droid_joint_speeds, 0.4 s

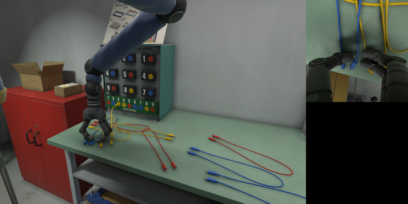R joints 86 17 -126 109 -58 -10 -108, 549 -26 5, -10 -3 -99, 31 -95 0, 18, tips 0 -21 158, 15 20 159, -15 20 160. Torso joints 854. Base. Camera -42 -608 464, 86 40 -31, 42 -91 1

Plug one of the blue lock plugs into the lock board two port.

[0.01, 0.01, 0.01, 0.03, -0.01, 0.00, 0.02, 0.86, 0.000, 0.000, 0.000, 0.000, 0.000, 0.000, 0.000, 0.000, 0.000, 0.000, 0.000, 0.000, 0.000]
